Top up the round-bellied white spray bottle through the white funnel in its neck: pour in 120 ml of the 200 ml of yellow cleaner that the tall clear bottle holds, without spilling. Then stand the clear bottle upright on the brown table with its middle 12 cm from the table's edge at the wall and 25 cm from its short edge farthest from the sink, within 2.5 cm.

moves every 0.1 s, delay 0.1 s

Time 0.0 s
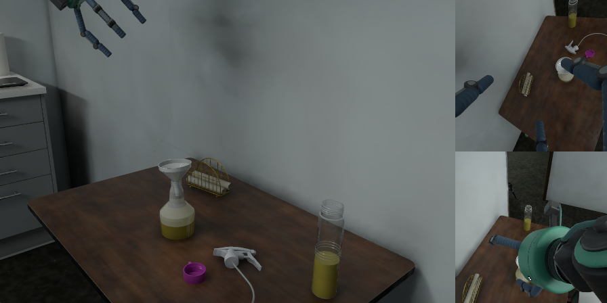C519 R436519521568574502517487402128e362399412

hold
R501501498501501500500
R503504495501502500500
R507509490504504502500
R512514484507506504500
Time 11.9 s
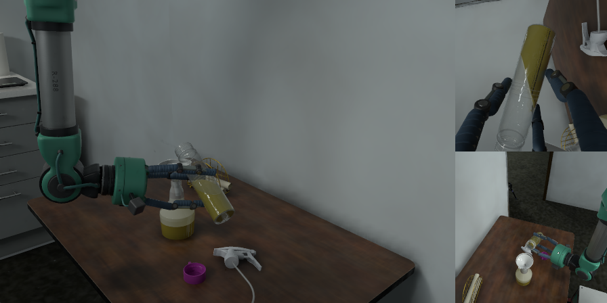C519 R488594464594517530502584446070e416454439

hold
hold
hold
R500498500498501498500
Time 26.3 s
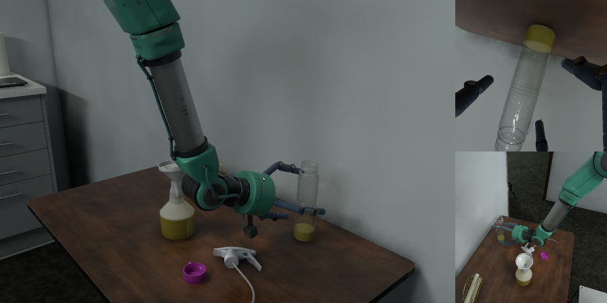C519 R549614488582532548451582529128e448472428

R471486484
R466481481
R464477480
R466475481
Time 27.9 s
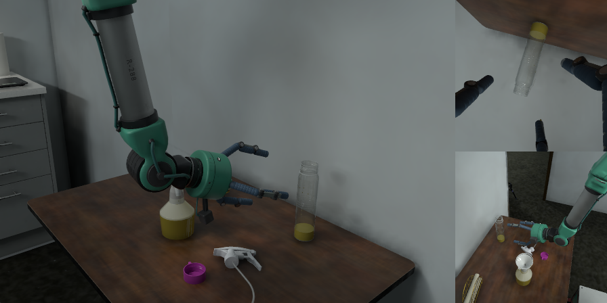C519 R524597473582532548451582529128e434450420

hold
hold
hold
hold
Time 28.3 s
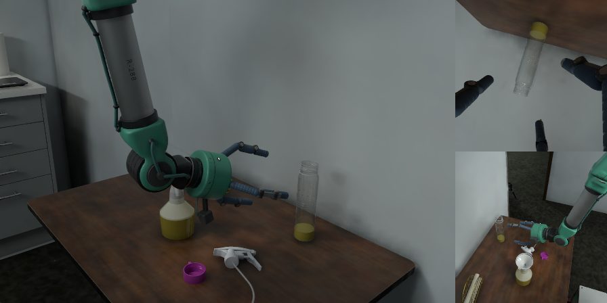C519 R524597473582532548451582529128e434450420

hold
hold
hold
hold
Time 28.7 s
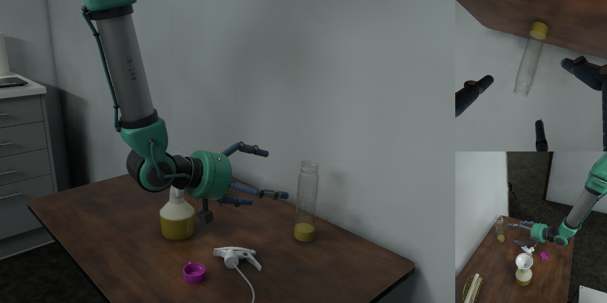C519 R524597473582532548451582529128e434450420

hold
hold
hold
hold
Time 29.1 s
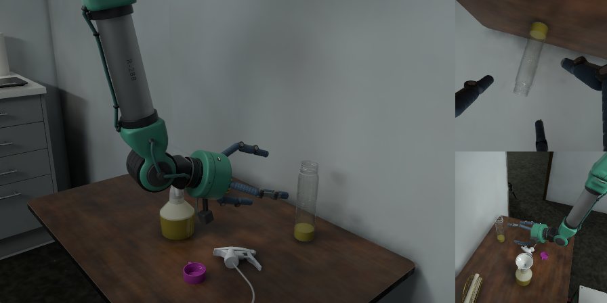C519 R524597473582532548451582529128e434450420

done
